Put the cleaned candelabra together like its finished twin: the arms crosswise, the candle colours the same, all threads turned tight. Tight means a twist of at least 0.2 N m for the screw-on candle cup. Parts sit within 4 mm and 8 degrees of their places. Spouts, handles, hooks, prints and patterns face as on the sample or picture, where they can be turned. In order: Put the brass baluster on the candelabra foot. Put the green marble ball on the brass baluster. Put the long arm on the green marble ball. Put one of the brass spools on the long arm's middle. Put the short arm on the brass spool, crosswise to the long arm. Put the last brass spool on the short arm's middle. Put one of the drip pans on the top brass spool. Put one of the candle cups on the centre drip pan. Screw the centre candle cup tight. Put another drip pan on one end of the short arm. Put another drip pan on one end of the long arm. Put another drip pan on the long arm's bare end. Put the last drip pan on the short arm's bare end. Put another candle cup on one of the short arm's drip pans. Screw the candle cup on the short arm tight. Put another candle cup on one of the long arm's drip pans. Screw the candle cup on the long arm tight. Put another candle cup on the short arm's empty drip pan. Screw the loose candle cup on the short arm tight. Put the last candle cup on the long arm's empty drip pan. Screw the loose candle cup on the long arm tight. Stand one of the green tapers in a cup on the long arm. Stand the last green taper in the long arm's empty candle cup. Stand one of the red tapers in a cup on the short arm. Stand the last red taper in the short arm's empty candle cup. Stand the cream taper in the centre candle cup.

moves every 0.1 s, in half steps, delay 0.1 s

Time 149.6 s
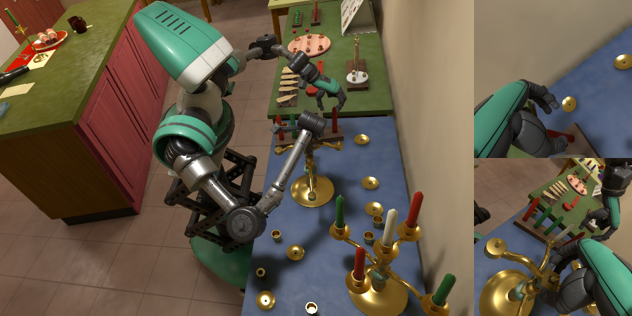C544 R519699449498600501509499600026t515526624i524567625m506567626r490543556l478542551e465694378 L547705503499600500402499520043t515482625i524424626m506424625r490459566l478461559e498675588

R500516500
hold
hold
hold
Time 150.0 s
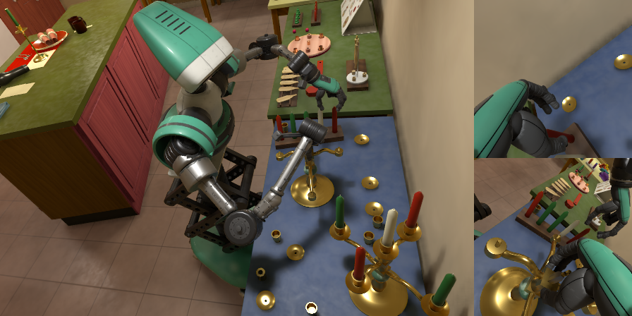C544 R519705449499600501509499600026t515526624i524567625m506567625r490543556l478542551e463696378 L547705503499600500402499520043t515482625i524424626m506424625r490459566l478461559e498675588

R500500500t501510498i499495499m500495498
Rt499500500i500500501m500499500
R500498500t500499500i500501500m500501500
R498494500t500499500i500502500m500502500
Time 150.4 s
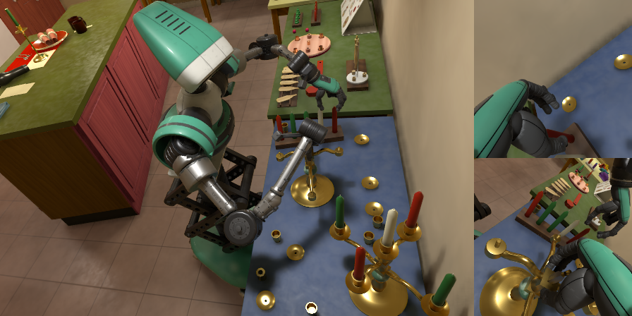C544 R519705449499600501509499600027t515525624i524568626m507567625r490543556l478542551e463696378 L547705503499600500402499520043t515482625i524424626m506424625r490459566l478461559e498675588

R496482501t500499500m500502500
R490468500t500498500i500503500m500503500
R468454494500502500500t500492500i500507500m500508500r500499504l500498503
R444448484500506500500t500493500
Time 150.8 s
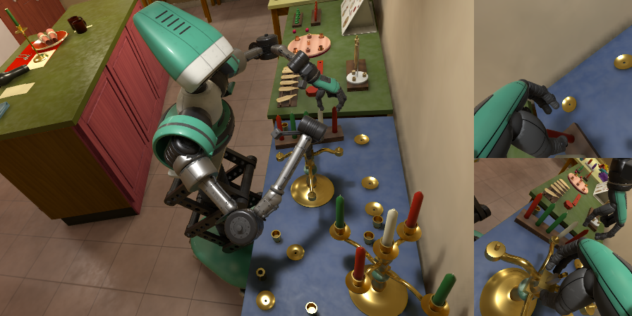C544 R519702449499600501509499600031t515524624i524570626m507570626r490543556l478542551e464695378 L547705503499600500402499520043t515482625i524424626m506424625r490459566l478461559e498675588

R426450465500508500500i500505500r500498507l501498506
R421460443500508500500l501500504
R425478422498506500500r500501503l501500502
R433492411498506500500r500500502l500500502
